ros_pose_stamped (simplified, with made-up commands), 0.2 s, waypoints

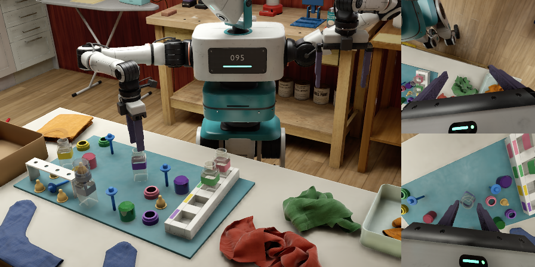R 380 -328 150, 0 0 -100, 82 57 0, 55. L 288 333 331, 0 0 -100, 0 100 0, 128. Base. Camera 1699 81 916, -87 -13 -48, -12 99 -5
right_pose: {position: {x: 0.3799, y: -0.3282, z: 0.1495}, orientation: {x: -0.464, y: -0.886, z: -0.002, w: 0.001}}
right_gripper: {position: 0.0550}
left_pose: {position: {x: 0.2878, y: 0.3329, z: 0.3308}, orientation: {x: 0.000, y: 1.000, z: -0.001, w: 0.000}}
left_gripper: {position: 0.1280}
base: {forward: 0.0000, left: 0.0000, turn_left: 0.000}

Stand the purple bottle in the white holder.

right_pose: {position: {x: 0.3802, y: -0.3295, z: 0.1490}, orientation: {x: -0.464, y: -0.886, z: 0.002, w: 0.002}}
left_pose: {position: {x: 0.2879, y: 0.3330, z: 0.3307}, orientation: {x: 0.000, y: 1.000, z: 0.000, w: 0.000}}
base: {forward: -0.0001, left: 0.0000, turn_left: 0.000}
